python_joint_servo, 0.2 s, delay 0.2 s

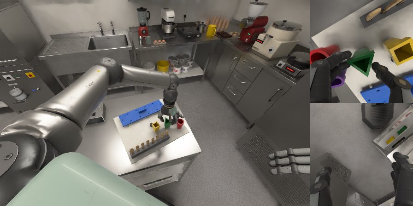R joints -17 129 29 136 -66 30 68, 378 -306 366, 0 0 -100, 0 100 0, 126, tips 0 -75 145, 23 74 147, 0 74 147, -23 74 147. L joints 85 25 -109 77 -67 1 77, 581 157 81, 0 -2 -100, -40 92 -2, 44, tips 0 31 145, 23 -29 147, 0 -30 146, -23 -98 133. Torso joints 925. Base. Head 25 47. Camera 128 33 751, 61 29 -74, 43 -90 0
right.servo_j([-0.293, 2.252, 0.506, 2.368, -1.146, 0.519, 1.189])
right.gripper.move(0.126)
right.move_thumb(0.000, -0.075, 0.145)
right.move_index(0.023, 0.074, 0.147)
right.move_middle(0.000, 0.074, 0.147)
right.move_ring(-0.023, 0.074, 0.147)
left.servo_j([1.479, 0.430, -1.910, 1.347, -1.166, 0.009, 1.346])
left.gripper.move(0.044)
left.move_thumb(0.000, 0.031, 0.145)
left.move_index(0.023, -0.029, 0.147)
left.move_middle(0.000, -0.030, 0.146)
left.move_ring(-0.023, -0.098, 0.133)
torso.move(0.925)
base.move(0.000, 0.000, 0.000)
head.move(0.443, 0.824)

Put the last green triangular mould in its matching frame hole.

left.servo_j([1.479, 0.431, -1.909, 1.348, -1.166, 0.009, 1.346])
left.gripper.move(0.030)
left.move_thumb(0.000, 0.026, 0.145)
left.move_index(0.023, -0.021, 0.147)
left.move_middle(0.000, -0.024, 0.146)
left.move_ring(-0.023, -0.102, 0.129)
head.move(0.441, 0.824)
